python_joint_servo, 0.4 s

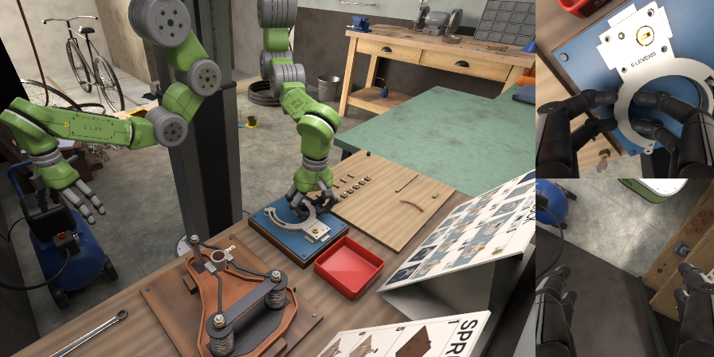R joints 92 -30 63 84 110 159 -12, 69 -525 845, 0 0 -100, 87 50 0, 126, tips 18 -74 147, 18 74 147, -18 74 147, -18 -74 147. L joints -34 5 72 20 137 121 -128, 491 -71 838, 0 3 -100, -51 -86 -3, 15, tips 19 16 131, 18 -15 131, -18 -16 131, -18 16 131. Torso joints 674. Base. Camera 838 -564 1365, -59 57 -58, 69 72 1
right.servo_j([1.606, -0.520, 1.093, 1.463, 1.923, 2.776, -0.206])
right.gripper.move(0.126)
right.move_thumb(0.018, -0.074, 0.147)
right.move_index(0.018, 0.074, 0.147)
right.move_middle(-0.018, 0.074, 0.147)
right.move_ring(-0.018, -0.074, 0.147)
left.servo_j([-0.591, 0.090, 1.252, 0.350, 2.389, 2.115, -2.241])
left.gripper.move(0.015)
left.move_thumb(0.019, 0.016, 0.131)
left.move_index(0.018, -0.015, 0.131)
left.move_middle(-0.018, -0.016, 0.131)
left.move_ring(-0.018, 0.016, 0.131)
torso.move(0.674)
base.move(0.000, 0.000, 0.000)

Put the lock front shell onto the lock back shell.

right.servo_j([1.605, -0.518, 1.093, 1.462, 1.923, 2.776, -0.205])
left.servo_j([-0.591, 0.087, 1.248, 0.354, 2.393, 2.107, -2.235])
left.gripper.move(0.001)
left.move_thumb(0.019, 0.008, 0.126)
left.move_index(0.018, -0.002, 0.124)
left.move_middle(-0.018, -0.003, 0.123)
left.move_ring(-0.018, 0.003, 0.124)
